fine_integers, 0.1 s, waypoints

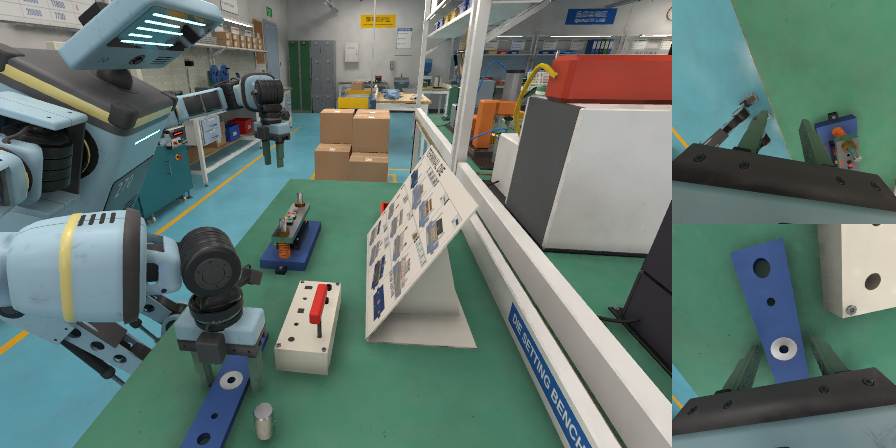R 403 -517 14, 1 0 -100, 97 -25 1, 68. L 463 182 166, 0 -1 -100, 71 -71 1, 45. Base. Camera 506 -919 449, 13 90 -42, 99 -14 0
40320,-51708,1418,24831,19148,196,6771,46314,18168,16642,28945,11993,-70,4477,0,0,0

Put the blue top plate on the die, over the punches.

40313,-51714,1462,24748,19247,197,3798,46364,18142,16684,28949,12145,19,4477,17,32,1
